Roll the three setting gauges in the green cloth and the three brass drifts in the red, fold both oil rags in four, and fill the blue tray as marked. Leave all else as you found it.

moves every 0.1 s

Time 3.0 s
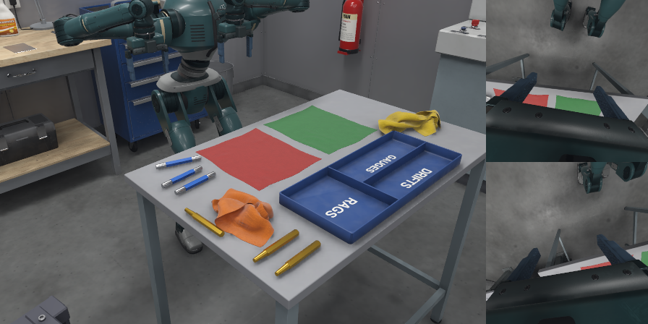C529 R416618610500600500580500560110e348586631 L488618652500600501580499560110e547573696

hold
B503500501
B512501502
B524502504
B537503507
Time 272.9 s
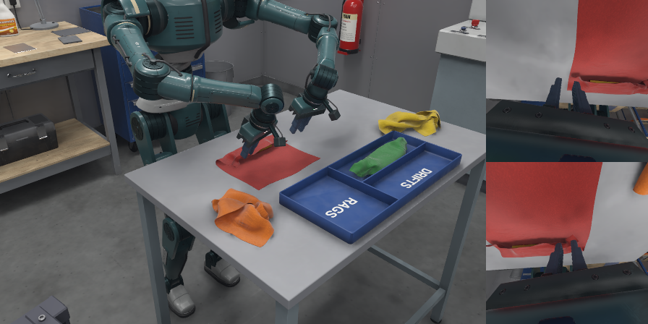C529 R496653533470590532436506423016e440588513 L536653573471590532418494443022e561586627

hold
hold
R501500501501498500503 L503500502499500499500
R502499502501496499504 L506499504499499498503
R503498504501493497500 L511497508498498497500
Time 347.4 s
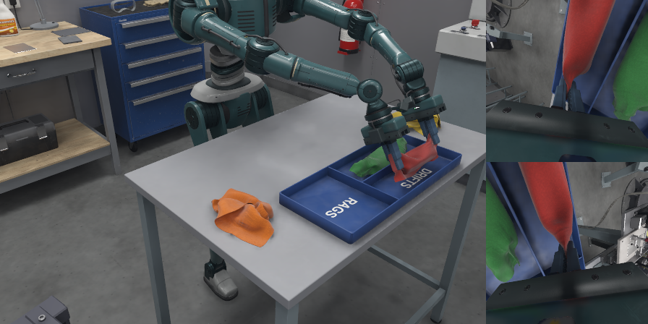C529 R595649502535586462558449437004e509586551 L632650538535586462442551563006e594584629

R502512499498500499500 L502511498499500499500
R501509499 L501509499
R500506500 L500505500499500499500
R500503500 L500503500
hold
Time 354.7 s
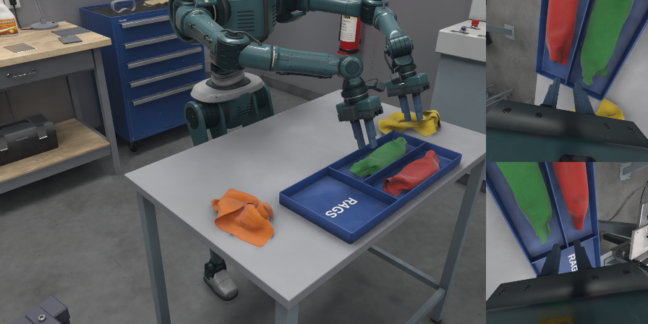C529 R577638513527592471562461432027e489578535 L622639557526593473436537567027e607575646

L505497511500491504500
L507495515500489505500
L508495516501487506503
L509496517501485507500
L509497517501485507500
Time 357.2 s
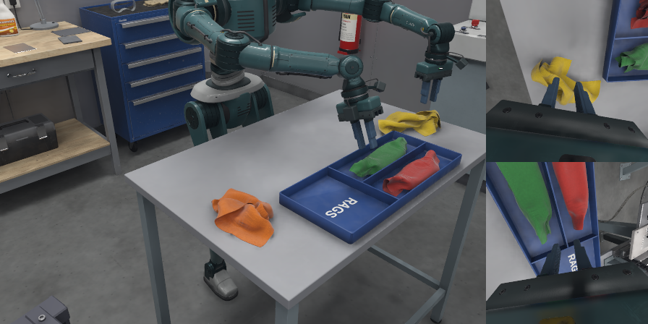C529 R577638513527592471562461432027e489578535 L645639594500600500410500456030e613576661

L501501501500498501500
L501501500500499500500
L501500500
hold
hold
L501502500
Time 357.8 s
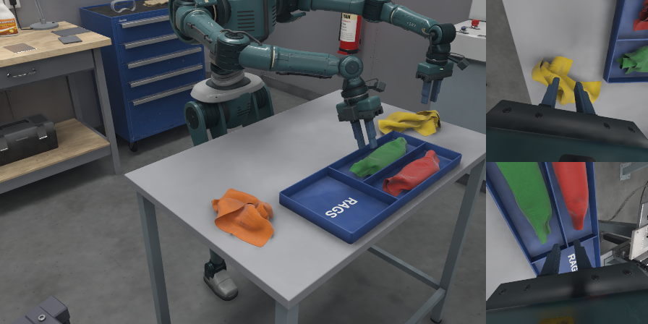C529 R577638513527592471562461432027e489578535 L646639594500600500411500454030e613576660

L502505499
L505510497500501500500
L508515496500502500500
L509520495500503500500
L509523496500503500500
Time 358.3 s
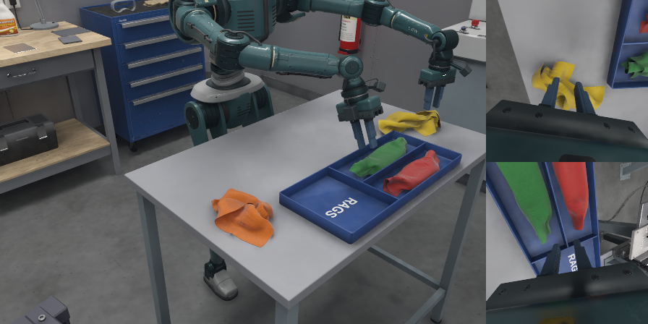C529 R577638513527592471562461432027e489578535 L649645592499600500410499456030e611579656

L507523496500503499500
L505521498
L503519499
L502517499
L501516499
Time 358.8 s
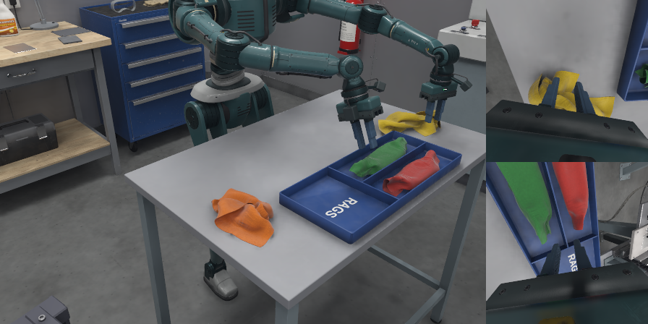C529 R577638513527592471562461432027e489578535 L651656591500600500409500458030e608584650

L500514499
L500511500
L500508500
L501505500
L501503500
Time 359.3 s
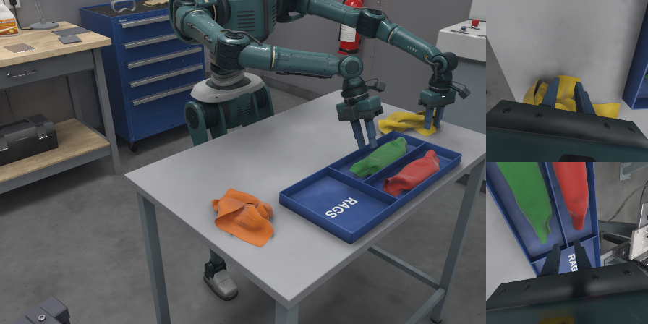C529 R577638513527592471562461432027e489578535 L651661591500600500409500459030e606587648

L500502500
hold
hold
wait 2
L500502500
L500504500
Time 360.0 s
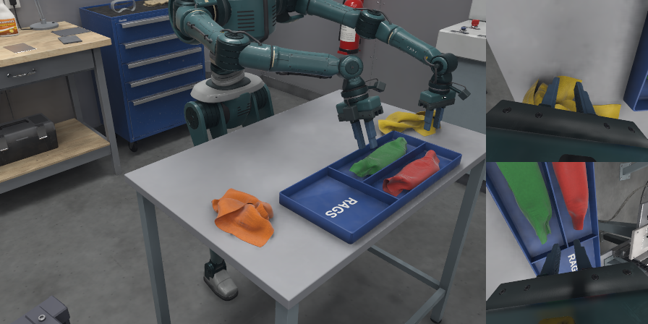C529 R577638513527592471562461432027e489578535 L651662591500600500409500459030e606587647

L500506500
L500505500
L499505500
hold
L500503500
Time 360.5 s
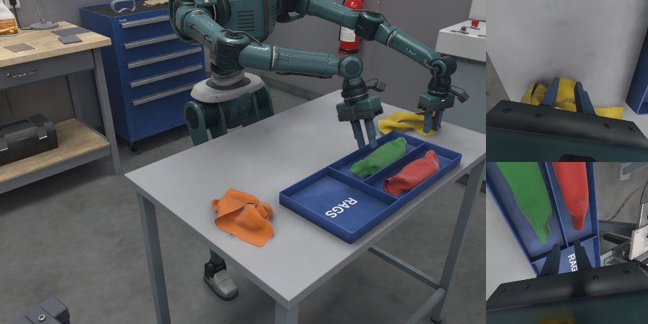C529 R577638513527592471562461432027e489578535 L651664591500600500409500459030e605588647

hold
hold
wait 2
L500501500
L500503500
L499504500
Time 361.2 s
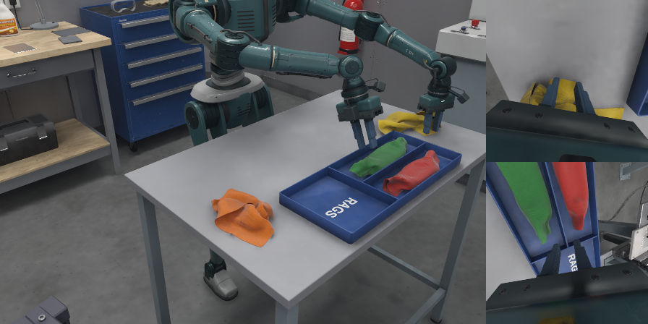C529 R577638513527592471562461432027e489578535 L651665591500600500409500459030e604589646

L500504500
L500504500
L500504500
L500503500
L500504500
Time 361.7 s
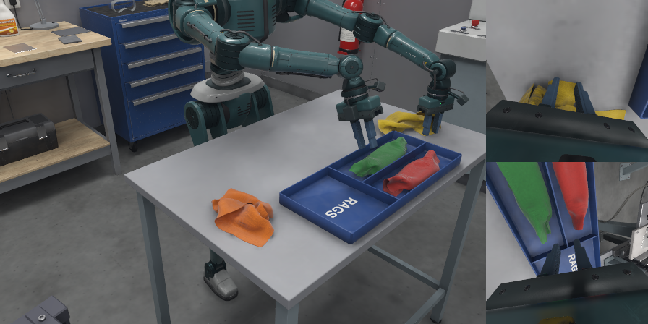C529 R577638513527592471562461432027e489578535 L651666591500600500409500459030e604589645

hold
L499504500500501501500
hold
L500504500500500500497
hold
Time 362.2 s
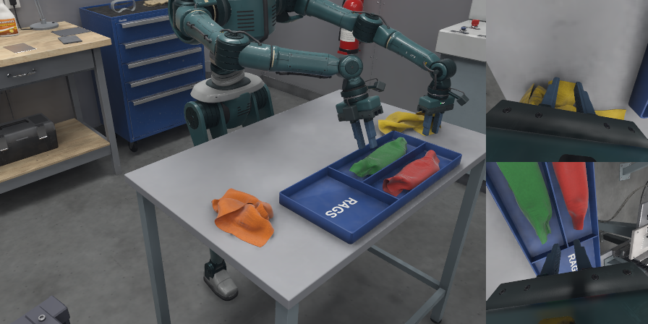C529 R577638513527592471562461432027e489578535 L651666591500600500409500459027e603589644

hold
hold
L499504500500500501497
hold
L499503500500500500496
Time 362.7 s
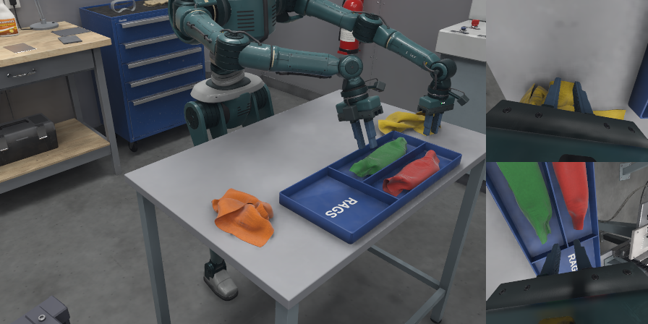C529 R577638513527592471562461432027e489578535 L651666591500600500409500459021e603589644

hold
L500504501500500500497
hold
L500504501500500500496
hold
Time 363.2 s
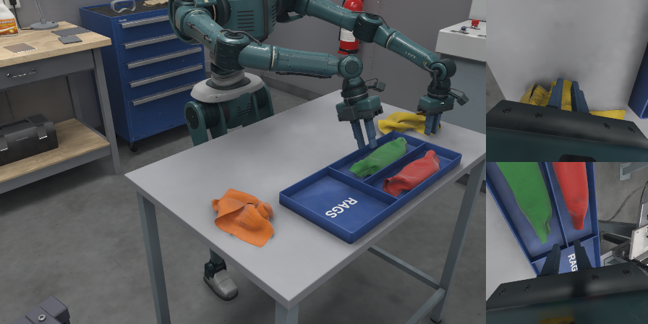C529 R577638513527592471562461432027e489578535 L651666591500600500409500459016e603589644

L500504501500500501492
L500504501500500501492
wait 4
L499503500
hold
L499504500500500500495
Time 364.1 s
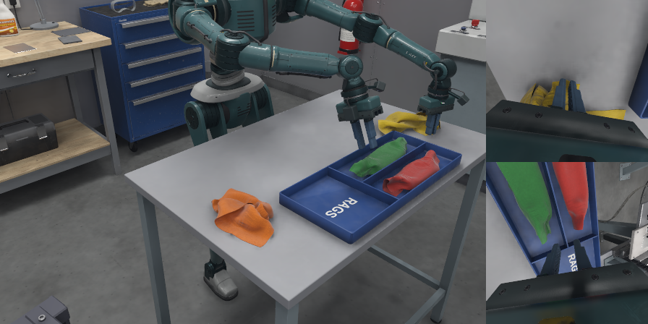C529 R577638513527592471562461432027e489578535 L651666591500600500409500459007e603589644

hold
hold
hold
hold
hold
hold
hold
hold
L500503501
hold
L500504501
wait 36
L500502501
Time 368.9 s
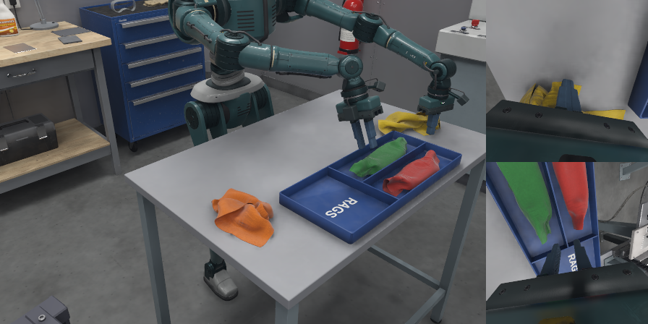C529 R577638513527592471562461432027e489578535 L651666591500600500409500459000e603589644

L500501501
L500498501
L499494501501500500521
L499491501
L499490500500500500540
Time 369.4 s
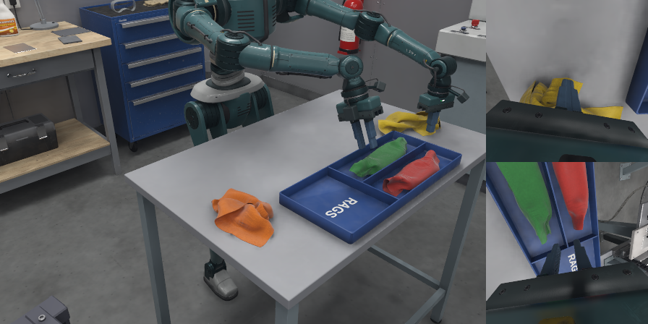C529 R577638513527592471562461432027e489578535 L651664591500600501409500459000e605588646

L499492501500500500540
L498494501500500500540
L498496501500500500540
L499497501500500500540
L500499500500500500538
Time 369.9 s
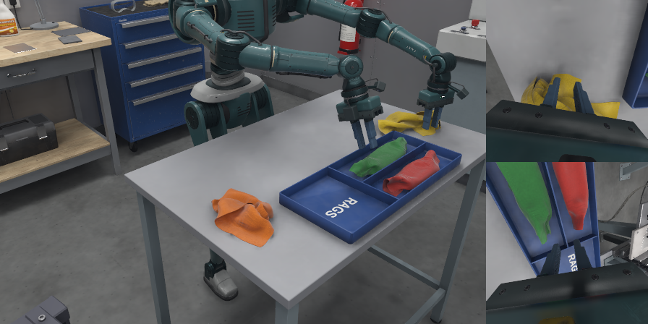C529 R577638513527592471562461432027e489578535 L650661592500600500409500459031e607587649

hold
hold
hold
hold
hold
L501500501
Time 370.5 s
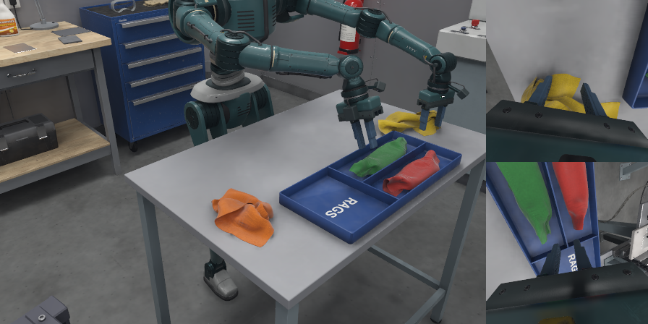C529 R577638513527592471562461432027e489578535 L650661592500600500409500459056e607587649

L502500501500500500495
L504500503
L505500504500500500493
L505501504
L503502502
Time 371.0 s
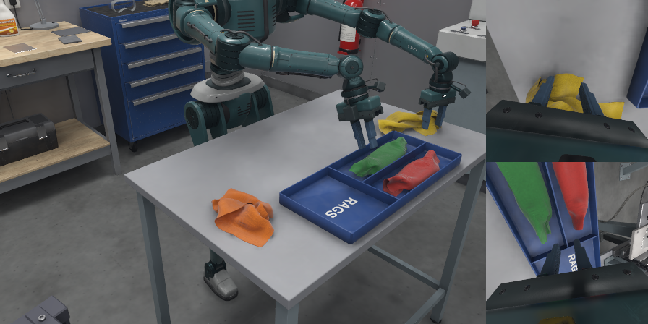C529 R577638513527592471562461432027e489578535 L652662593500600500409500459049e607587649

L501504500
L500506500
L500507500
L500507500
L500505500
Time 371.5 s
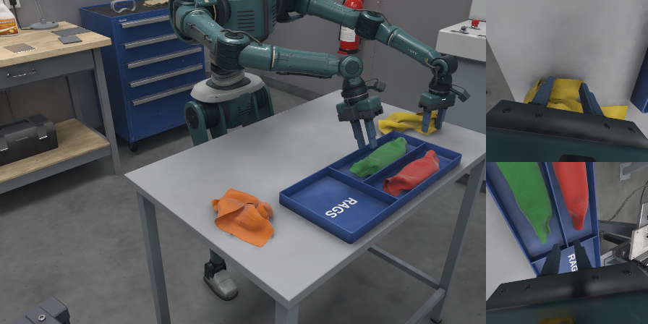C529 R577638513527592471562461432027e489578535 L652665593500600500409500459049e605588648

L500503500
hold
hold
hold
L501501500
L501503500499500499500
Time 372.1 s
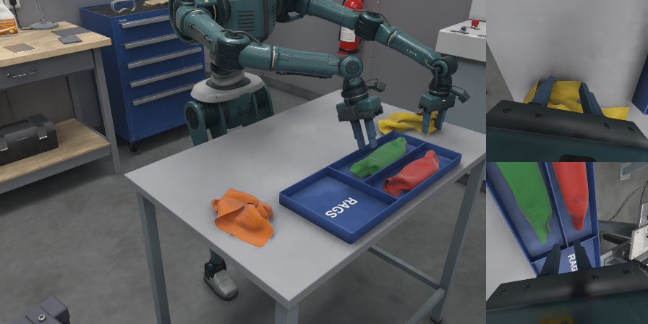C529 R577638513527592471562461432027e489578535 L653665593500600500409500459049e605588647

L501504500
L501504501
L501503500
L500503500
L500504500
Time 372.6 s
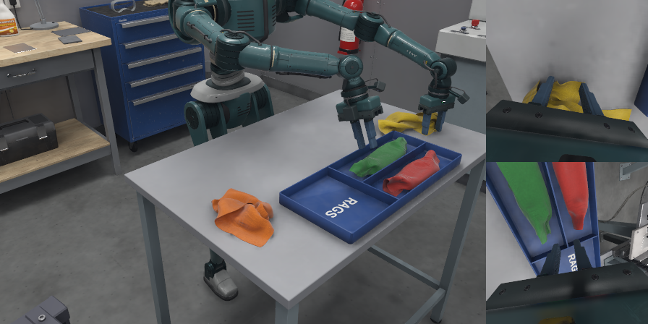C529 R577638513527592471562461432027e489578535 L653666594501600500409501459049e605589647

hold
hold
hold
L500504500500500501494
hold
hold
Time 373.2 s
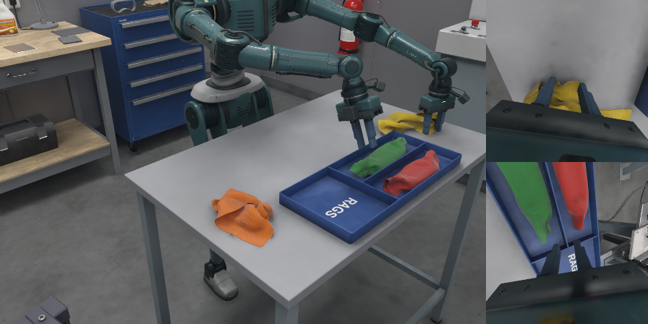C529 R577638513527592471562461432027e489578535 L653666594501600500409500458043e604589646

hold
L499504500500500500494
hold
hold
hold
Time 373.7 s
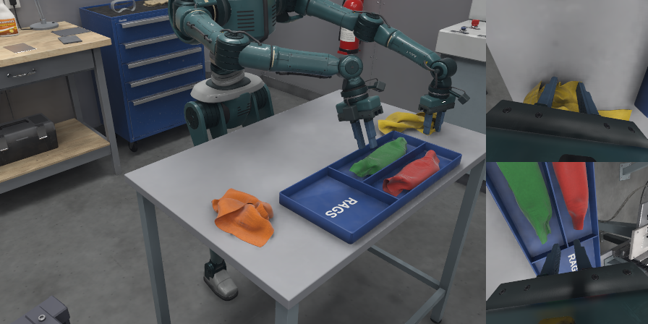C529 R577638513527592471562461432027e489578535 L653666593501600500409501458037e604589646

L499504500499500501494
hold
hold
hold
L499504501500501500494
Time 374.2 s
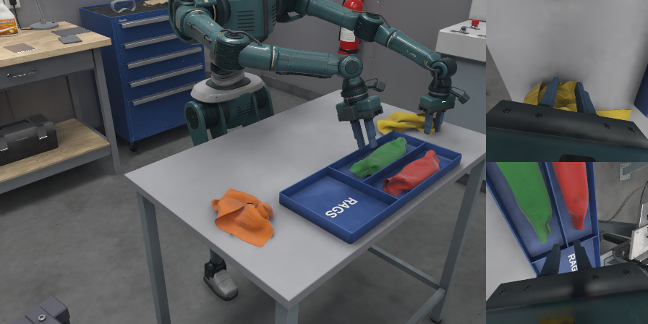C529 R577638513527592471562461432027e489578535 L653666593501600499409500458028e604589647

hold
L499504501500500501500
hold
L499504500500500501494
hold
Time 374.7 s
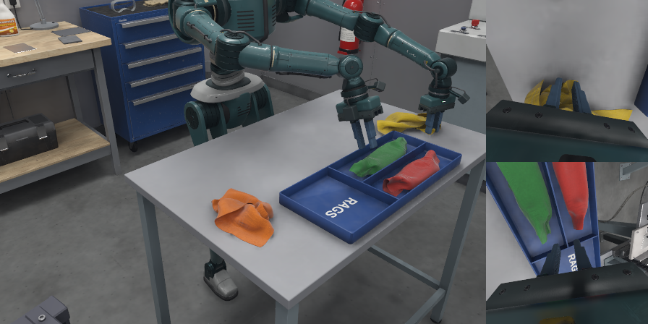C529 R577638513527592471562461432027e489578535 L653666593501600499409500459020e604589647

hold
hold
L499504500500500500494
hold
hold
hold
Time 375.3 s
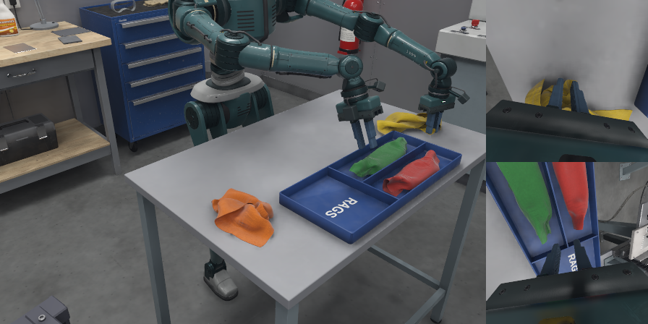C529 R577638513527592471562461432027e489578535 L653666593501600499409501459015e604589647

L499504501500500501493
L499504501500500501493
hold
hold
hold
hold
hold
hold
hold
L500503501
hold
L500504501
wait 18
L500503501
hold
L500504501
hold
hold
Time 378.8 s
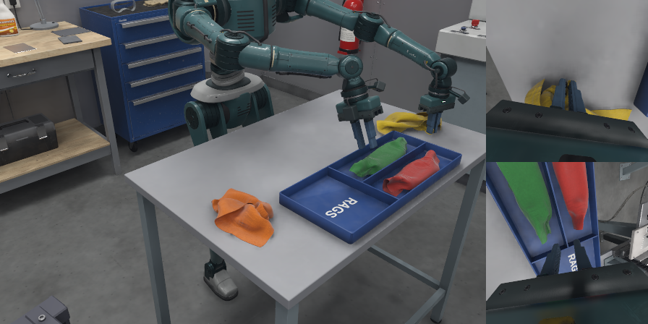C529 R577638513527592471562461432027e489578535 L653666593500600499409500459008e604589646

hold
hold
hold
hold
hold
hold
hold
L500503501
hold
L500504501
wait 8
L500503501
hold
hold
L500500500
hold
L501501500
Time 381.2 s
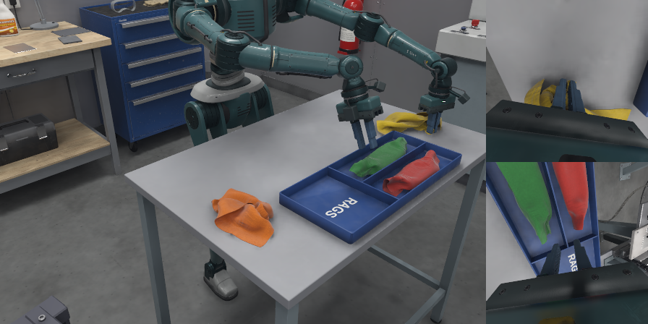C529 R577638513527592471562461432027e489578535 L653666593500600500409500459006e604589647

L501501500500500500495
L500501500
hold
L500501500500500500511
hold
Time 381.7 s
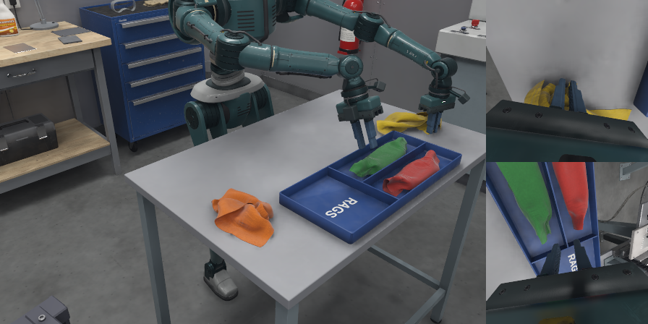C529 R577638513527592471562461432027e489578535 L653666593500600500409500459013e604589646

hold
hold
L500501500500500500493
L500501500500500500493
L500501500500500500494
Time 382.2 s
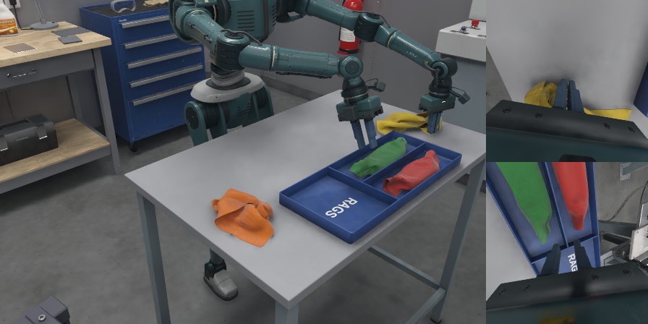C529 R577638513527592471562461432027e489578535 L653666593500600500409500459003e604589646

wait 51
L500501500500500500497
hold
hold
hold
hold
hold
hold
L500501501
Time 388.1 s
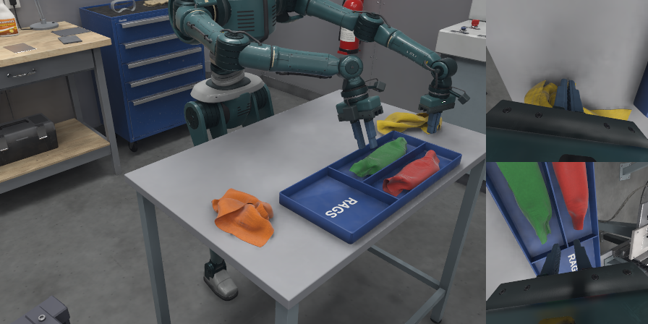C529 R577638513527592471562461432027e489578535 L653666593500600500409500459003e604589646

R499500501500500501500 L499500501
R498499502501500501500 L499497502
R497498503501500501503 L498492502
R494497504501500501500 L498487502
R493497505501500501500 L497484502
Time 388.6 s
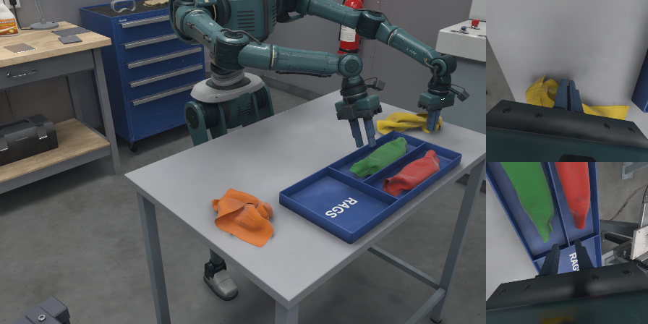C529 R576637514525593472563462432030e488577534 L652663594500600500409500459003e607588650

R492497504501500501500 L496483502
R492498504502500501500 L495483502
R491498504 L495482503
R491497505501500502500 L495481504
R491497505502500502500 L494480504500501501500
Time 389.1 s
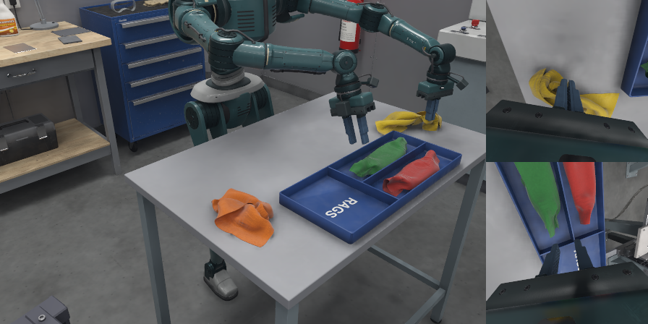C529 R572636517523594474563465431030e485576532 L650654595501600500409500459003e611583658

R490497505504500501503 L494479504500502501500
R488497506505499500500 L493478504500503500500
R486496506505499499504 L492476505500504500500
R485496506505499499500 L491475506500504500500
R484496505505499500500 L490474506500504500500
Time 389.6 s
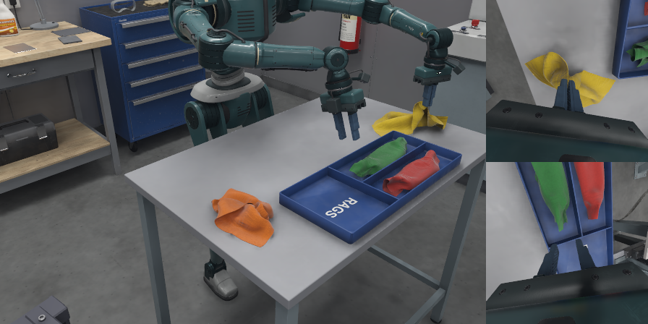C529 R565634519524595482564471429034e478576530 L646642598500600500407500464003e613577665

R483496505505499500500 L489473506500504500500
R483496505505500500503 L489472506500504501500
R482496505505500500500 L489472507500504501500
R482496505505499500500 L488472507500504500500
R481497505505499500500 L487472507501504500500
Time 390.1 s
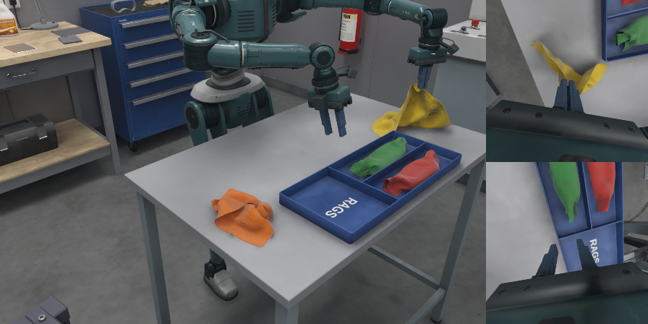C529 R556632522524597491565477427037e469575527 L640628601500600499404500470002e615571672

R482497506505500500500 L487472507501504500500
R483497506505500500500 L488473506500504501500
R484498506505499500504 L488473506500504501500
R485498506505499499500 L487475506500505500500
R486498506506499498503 L486476505500505500500
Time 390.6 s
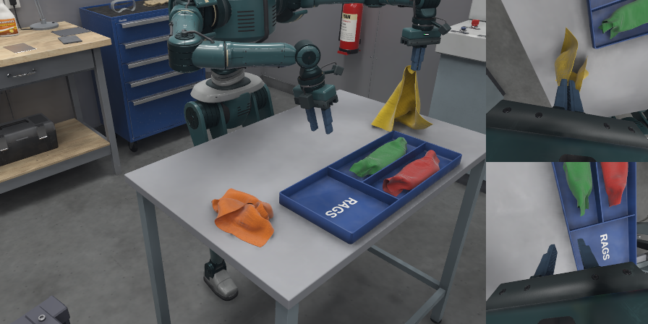C529 R547630525525597499566483426041e459576526 L634614604500600499403500478002e616566677

R487498506507499497500 L486476504500506500500
R488499507508499496500 L485475503500506500500
R488499507509499495500 L483476502501506500500
R488499506509499495500 L482476501501506501500
R488498506508499495503 L480476500500507501500
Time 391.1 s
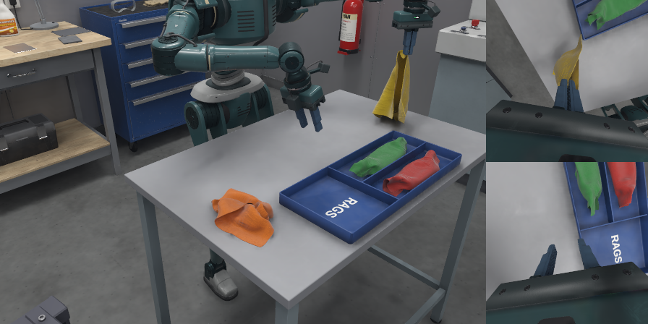C529 R541630528531594514566489426042e449578526 L625601605500600500401500488002e615562678

R488499507508499495504 L480476500500507500500
R488498507508499495500 L479477500500506500500
R488498507508499495500 L479477498500506500500e498485497
R489498507508499495500 L478478498500506500500e497480497
R490499507508499495500 L478478498500506500500e496478497
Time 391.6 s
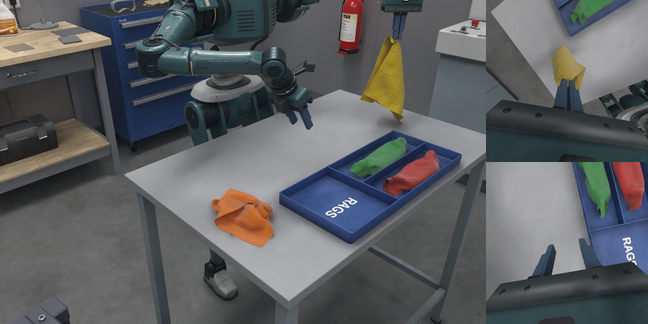C529 R534629532539588527566493426046e439579528 L615589605500600500400500499002e615555677

R491499507508499495500 L478480497500506500500e496482496
R491498507508499495504 L478481497500506500500e495481495
R492498507508499496500 L479482497500506500500e494480496
R493498507508499496500 L479483497500506501500e494480496
R494498507508500495500 L479485497500506501500e495485494
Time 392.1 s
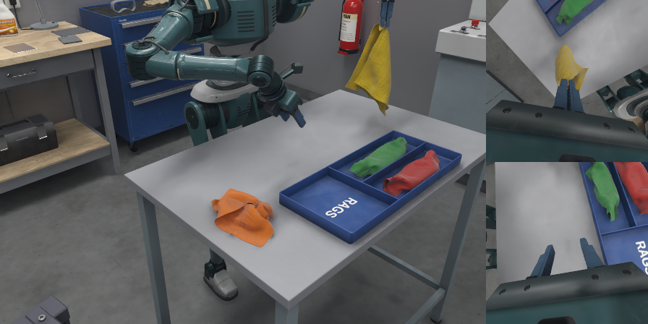C529 R530628536545580540568499426050e433581530 L604579603500600500400500510002e612545675

R495499507507500495500 L480487497500506500500e496490493
R495500508506500495500 L480488496500506500500e494487493
R496499507505500495500 L480488495500505500500e492482493
R496499506504500495500 L479488495500505500500
R496499506504500495500 L479489496500505500500
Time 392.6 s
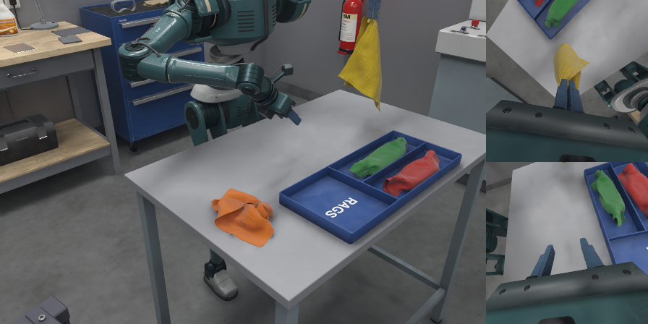C529 R528628539552571548567500426050e427582532 L593573600500600500402500520002e609537671

R497500507505500495500 L479491495500505500500
R497501507505500495500 L480491495500505500500
R498501506504500495500 L481492494500504500500
R498500505504500495500 L482493495500504500500
R499500505503500496500 L485496495500503500500
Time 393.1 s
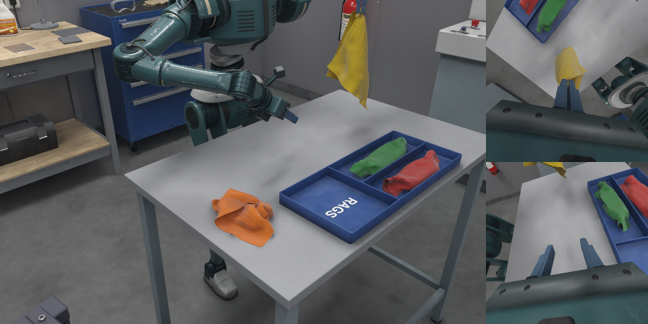C529 R526628543558562553568500426050e423584533 L583568597500600500404500527002e606534666

R499500504502500497500 L488497496500503501500
R500501503502500498500 L492498498
L496499499500501500500
R500500501
hold
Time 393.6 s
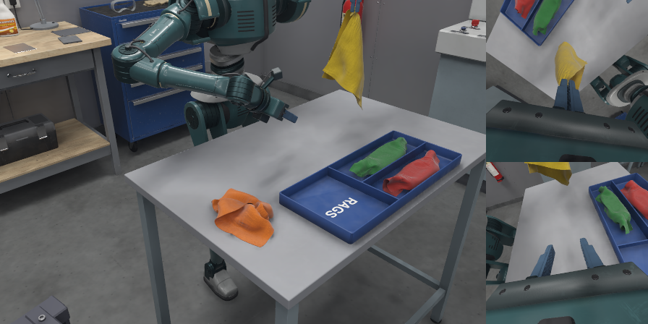C529 R526628544560558555568500426050e422584534 L579567596500600500405500530002e605533664

L500500500
hold
hold
hold
hold
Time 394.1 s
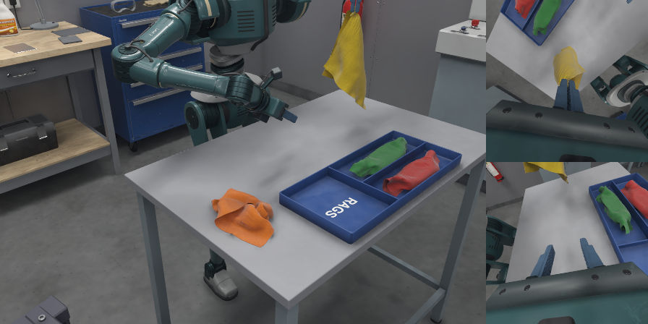C529 R526628544560558555568500426050e422584534 L579567596500600500405500530002e605533664

hold
hold
hold
hold
hold
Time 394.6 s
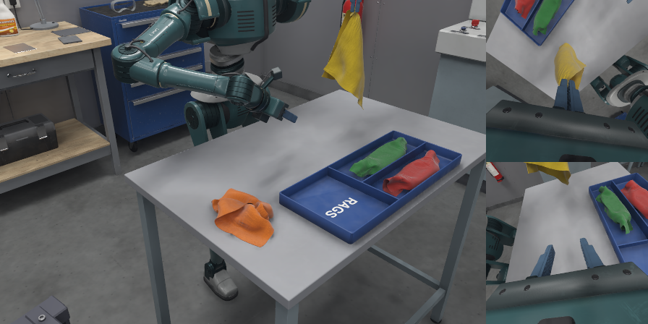C529 R526628544560558555568500426050e422584534 L579567596500600500405500530002e605533664

hold
hold
hold
hold
hold
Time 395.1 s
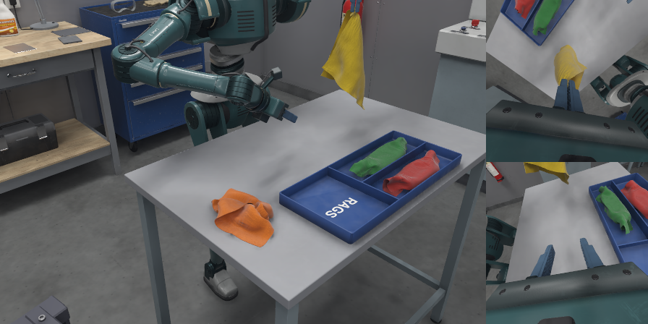C529 R526628544560558555568500426050e422584534 L579567596500600500405500530002e605533664

hold
hold
hold
hold
hold
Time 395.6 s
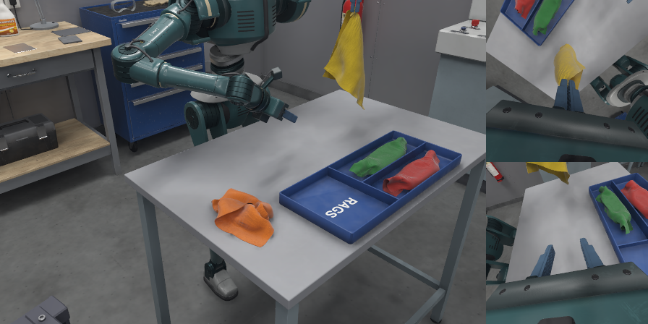C529 R526628544560558555568500426050e422584534 L579567596500600500405500530002e605533664

hold
hold
hold
hold
hold
